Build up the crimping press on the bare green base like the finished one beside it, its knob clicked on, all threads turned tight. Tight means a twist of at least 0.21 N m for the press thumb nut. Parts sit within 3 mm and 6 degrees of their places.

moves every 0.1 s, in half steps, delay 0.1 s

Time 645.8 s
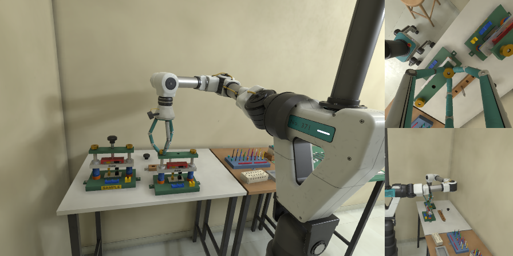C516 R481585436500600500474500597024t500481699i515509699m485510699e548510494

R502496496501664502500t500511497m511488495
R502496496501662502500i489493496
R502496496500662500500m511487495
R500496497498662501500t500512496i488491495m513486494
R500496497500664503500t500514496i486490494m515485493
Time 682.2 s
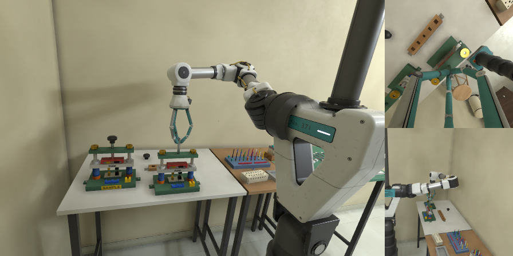C516 R497574442506600493552491415005t500496698i509506698m491506698e569494492

hold
hold
R503514498
R502532499498500501500
R502546499497500500500
R503548500
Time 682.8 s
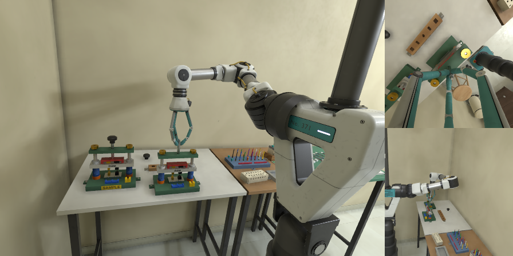C516 R497579442505600493552491415005t500496698i509506698m491506698e569495492

R502540499
R503528498i485497495m515497495
R503516498t500501500i495499499m505499499
Rt500499500i501500500m499500500
Rt500498500i501501500m499501500
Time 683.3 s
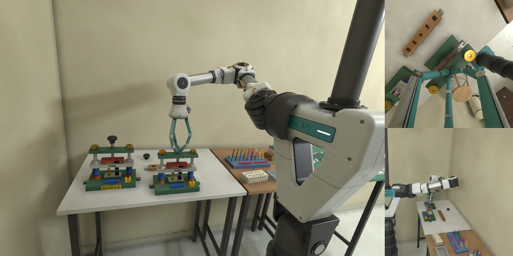C516 R497585442506600492552490415007t500495698i511506699m489506699e568495493

Rt500498500i501501500m499501500
Rt500497500i502501500m499502500
Rt500496500i503502500m497502500
Rt500497500
Rt500495501i501501500
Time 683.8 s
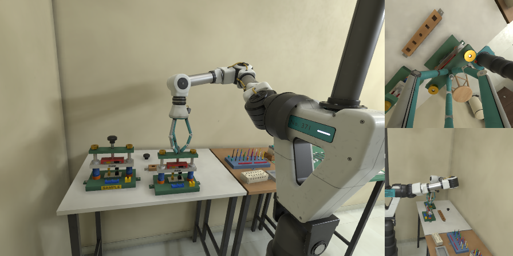C516 R497585442506600492552490415015t500490698i514508699m486508699e568495493

Rt500495501m501500500
Rt500495501m501500501
Ri500500501
Rt500498500
Rm499500500
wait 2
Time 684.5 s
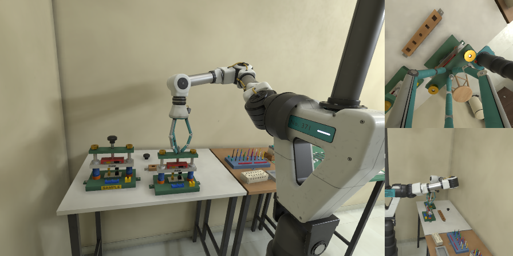C516 R497585442506600492552490415020t500484699i514509700m486508700e568495493

R500472497
R498452501t500497501i502501500m498501500
R482446520501496502500t500491501i507504500m493504500
R464460543501492502500t500486500i512507500m488507500e498510504
R439494573501486502500t500488500i511506500m489506500
R422530593502478503500
